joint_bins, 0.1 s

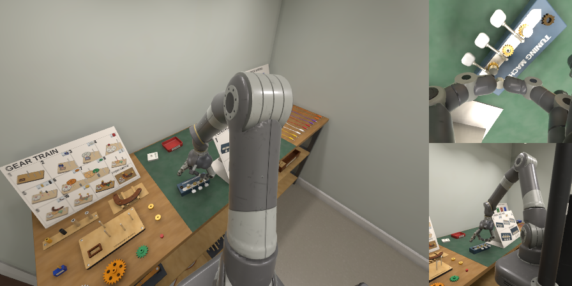R joints 39 24 25 118 -21 43 -55, 529 -122 69, 8 5 -100, 81 58 10, 7, tips 0 -17 157, 30 98 175, 0 14 160, -30 95 176. Torso joints 750. Base. Camera 12 111 766, 65 -40 -65, -53 -85 0

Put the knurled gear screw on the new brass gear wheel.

129 128 132 129 127 128 117 0 128 128 128 128 126 128 128 128 128 128 128 128 128 128 128 128
